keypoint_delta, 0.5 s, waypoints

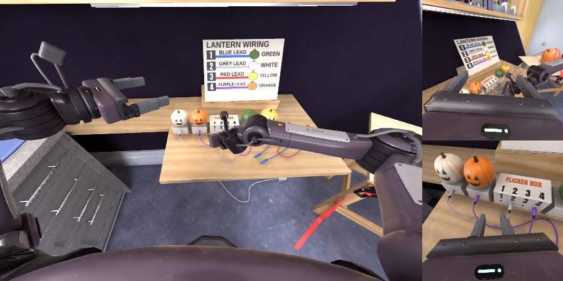R 21 481 435, -28 66 70, 93 0 37, 32. L -152 190 326, 70 19 69, 70 3 -72, 110. Base. Camera 567, 0 76 65, 100 0 0

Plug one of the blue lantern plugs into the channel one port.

R667498496437501407398502454 L500500500500500500500500499 B500500500
